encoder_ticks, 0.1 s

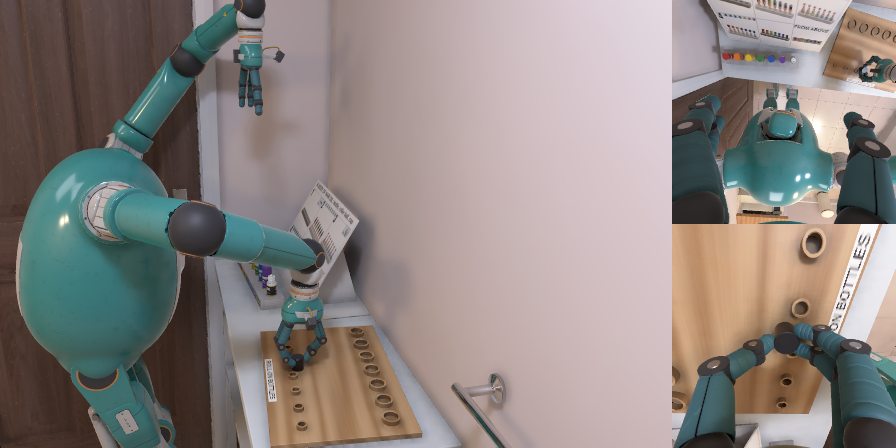R joints 77 93 -89 115 -85 68 36, 350 -394 40, -7 1 -100, -100 0 7, 17, tips 0 -17 144, 12 18 145, -12 17 146. L joints 148 37 -84 62 -42 114 -24, 340 -4 528, 0 0 -100, 0 -100 0, 126, tips 0 75 145, 12 -74 147, -12 -74 147. Torso joints 487. Base. Camera 30 -1487 723, 32 89 -32, 94 -33 3
2923,3110,1040,3358,1077,2818,2462,17,0,-17,144,12,18,145,-12,17,146,3728,2465,1091,2749,1571,3342,1775,126,0,75,145,12,-74,147,-12,-74,147,487,0,0,2048

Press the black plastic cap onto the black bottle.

2923,3110,1040,3358,1077,2818,2462,2,0,1,135,12,2,140,-12,1,140,3728,2465,1091,2749,1571,3342,1775,126,0,75,145,12,-74,147,-12,-74,147,487,0,0,2048
